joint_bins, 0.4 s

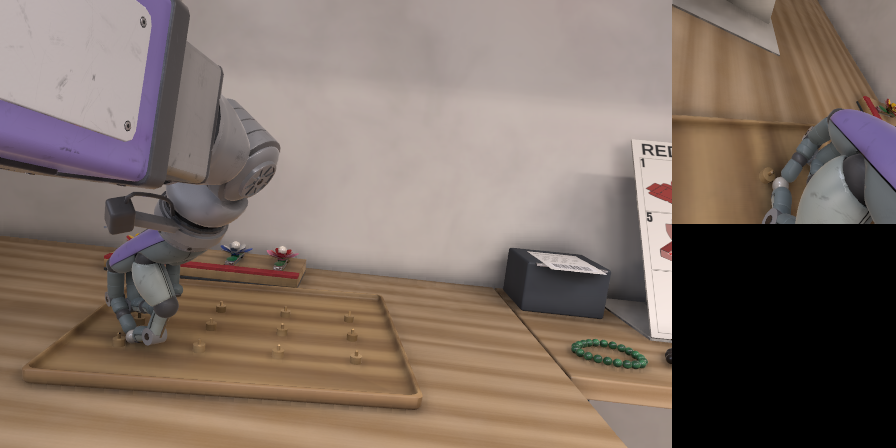R joints 3 79 43 36 -65 -75, 606 78 7, 0 0 -100, 50 87 0, 0, tips 18 36 105, 19 57 103, 7 34 79, -8 29 72, -17 31 64. Torso joints 627. Base. Camera 147 -200 225, 97 18 -16, 20 -98 9

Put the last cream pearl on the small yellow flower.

128 133 127 126 124 132 0 128 128 128 128 128 128 128 128 128 128 128 128 128 128 128 128 128 128 128
